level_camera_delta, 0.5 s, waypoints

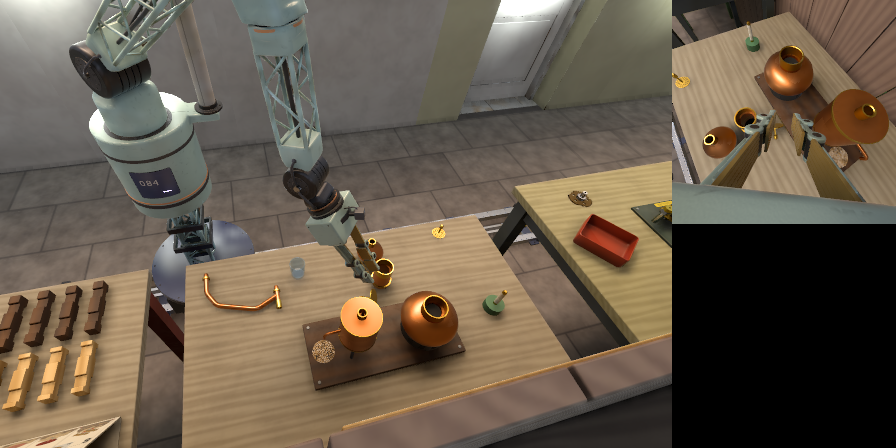R 129 821 504, 51 83 -22, -41 1 -91, 32. Base. Camera 1027, 4 78 63, 100 -5 0

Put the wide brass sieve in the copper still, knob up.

R407607536487476465499 B500500500
